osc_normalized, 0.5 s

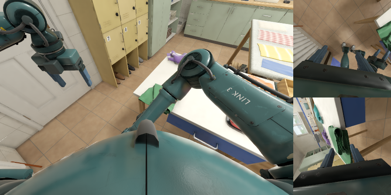R 379 -47 865, 75 -49 -44, -38 23 -90, 50. L 399 266 1052, 0 0 -100, 3 -100 0, 90. Base. Head 0 52. Camera 105 0 1334, 62 0 -78, 0 -100 0

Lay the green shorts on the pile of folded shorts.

[0.018, -0.007, 0.172, 0.063, 0.114, 0.001, -0.09, 0.000, 0.000, 0.000, 0.000, 0.000, 0.000, -0.63, 0.000, 0.000, 0.000, 0.000, 0.000]
